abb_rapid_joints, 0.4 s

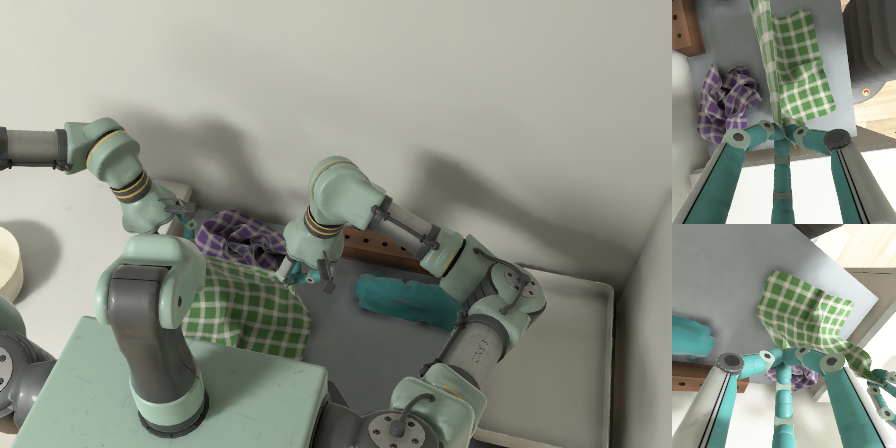R joints 68 20 -67 107 114 -114 31, 453 6 147, -1 30 -96, 8 95 29, 0, tips 0 -9 143, 7 2 142, -7 4 142. L joints 107 52 -121 112 -91 63 -127, 451 211 147, 0 -33 -94, -95 -31 11, 0, tips 0 10 144, 7 0 142, -2 -4 141. Torso joints 386. Camera -302 -239 1205, 63 15 -76, 24 -97 0
T_ROB_R: MoveAbsJ [67.8,20.5,-66.6,106.7,114.2,-113.5,31.2], vmax, fine, tool0;
T_ROB_R: g_MoveTo 0.5;
T_ROB_R: Set_thumb [0.0,-9.4,143.3];
T_ROB_R: Set_index [7.1,1.9,141.8];
T_ROB_R: Set_middle [-7.1,3.5,142.2];
T_ROB_L: MoveAbsJ [106.9,52.4,-121.2,112.5,-91.4,63.2,-127.4], vmax, fine, tool0;
T_ROB_L: g_MoveTo 0.0;
T_ROB_L: Set_thumb [0.0,9.7,143.8];
T_ROB_L: Set_index [7.4,0.2,142.5];
T_ROB_L: Set_middle [-2.0,-3.8,141.1];
Set_torso [386.5];

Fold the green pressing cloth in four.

T_ROB_R: MoveAbsJ [66.0,18.4,-64.5,99.9,112.3,-115.1,26.6], vmax, fine, tool0;
T_ROB_R: g_MoveTo 14.0;
T_ROB_R: Set_thumb [0.0,9.4,131.3];
T_ROB_R: Set_index [-15.7,-8.7,124.6];
T_ROB_R: Set_middle [15.7,-9.2,124.8];
T_ROB_L: MoveAbsJ [104.6,49.2,-120.9,106.1,-90.1,63.1,-131.4], vmax, fine, tool0;
T_ROB_L: g_MoveTo 17.1;
T_ROB_L: Set_thumb [0.0,-9.5,131.3];
T_ROB_L: Set_index [-17.4,10.0,123.6];
T_ROB_L: Set_middle [17.2,10.6,123.6];
